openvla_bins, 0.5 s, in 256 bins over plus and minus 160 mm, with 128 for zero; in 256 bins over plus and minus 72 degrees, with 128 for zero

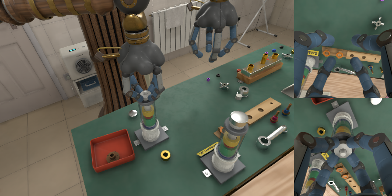R -5 -15 571, 10 73 67, 69 -54 48, 27, tips 0 -23 178, 23 0 177, 0 24 178, -24 0 177. L 236 -168 664, 10 73 67, 9 -68 73, 52, tips 0 36 179, 36 0 179, 0 -35 179, -36 0 179. Base. Camera 601, -10 -74 -67

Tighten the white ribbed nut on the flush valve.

128 128 128 137 194 188 16 128 128 128 128 128 128 128 128 128 128 128 128 128 128 128 128 128 128 67 128 128 128 128 128 128 128 128 128 128 128 128 128 128 128
